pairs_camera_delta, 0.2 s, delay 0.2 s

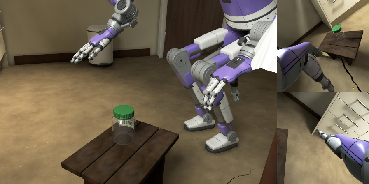R -141 -106 897, -3 92 40, -93 12 -35, 35, tips 67 96 78, 27 141 100, 4 151 104, -17 142 101. L 243 27 696, -3 92 40, 93 -12 35, 96, tips 15 12 123, 21 -106 124, 4 -106 125, -13 -107 122. Camera 715, 3 -92 -40

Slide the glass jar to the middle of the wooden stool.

R: position x=+0 y=+0 z=+0 grip=-10 thumb thumb_x=-9 thumb_y=+7 thumb_z=-4 index index_x=+0 index_y=+3 index_z=-3 middle middle_x=-1 middle_y=-10 middle_z=+8 ring ring_x=-1 ring_y=+3 ring_z=-4
